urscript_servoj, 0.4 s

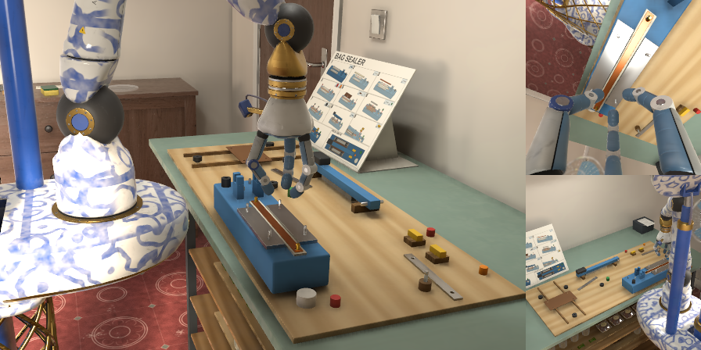R joints 22 6 -12 123 1 52 -32, 347 -188 153, 0 0 -100, 100 -4 0, 32, tips 0 -24 146, 21 12 147, -21 12 147. Torso joints 526. Base. Camera 17 -1006 470, 32 89 -32, 94 -33 2
servoj([0.3881, 0.0991, -0.2013, 2.1487, 0.0209, 0.8995, -0.5645])
rq_move(198)
set_thumb([0.000, -0.024, 0.146])
set_index([0.021, 0.012, 0.147])
set_middle([-0.021, 0.012, 0.147])
set_torso([0.526])
set_base([0.000, 0.000, 0.0000])

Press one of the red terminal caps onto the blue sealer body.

servoj([0.3890, 0.0990, -0.2018, 2.1488, 0.0219, 0.9000, -0.5667])
rq_move(197)
set_base([0.001, -0.080, 0.0015])
